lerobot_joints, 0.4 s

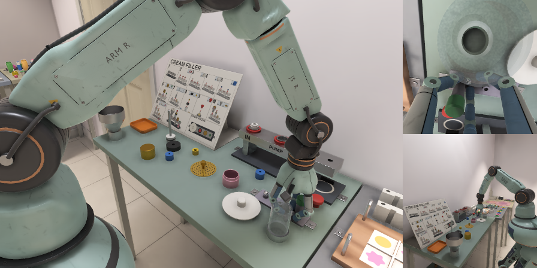R joints 48 44 99 10 32 -106, 325 -393 23, 1 -1 -100, 65 76 0, 27, tips 0 -21 147, 19 10 146, -18 11 146. Torso joints 285. Base. Camera -219 -379 519, 81 35 -48, 40 -92 0
{"j1.pos": 48.1, "j2.pos": 44.2, "j3.pos": 99.2, "j4.pos": 10.4, "j5.pos": 31.5, "j6.pos": -106.4, "grip.pos": 19, "thumb_x.pos": 0.0, "thumb_y.pos": -21.1, "thumb_z.pos": 146.6, "index_x.pos": 18.9, "index_y.pos": 10.4, "index_z.pos": 146.2, "middle_x.pos": -18.1, "middle_y.pos": 11.0, "middle_z.pos": 146.2, "t1.pos": 284.9, "forward.pos": 0.0, "left.pos": 0.0, "turn_left.pos": 0.0}

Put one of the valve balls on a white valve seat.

{"j1.pos": 48.2, "j2.pos": 44.2, "j3.pos": 99.2, "j4.pos": 10.6, "j5.pos": 31.5, "j6.pos": -106.6, "grip.pos": 13, "thumb_x.pos": 0.0, "thumb_y.pos": -16.5, "thumb_z.pos": 146.4, "index_x.pos": 14.8, "index_y.pos": 8.3, "index_z.pos": 146.2, "middle_x.pos": -15.1, "middle_y.pos": 9.0, "middle_z.pos": 146.2, "t1.pos": 284.9, "forward.pos": -0.1, "left.pos": 0.0, "turn_left.pos": 0.0}
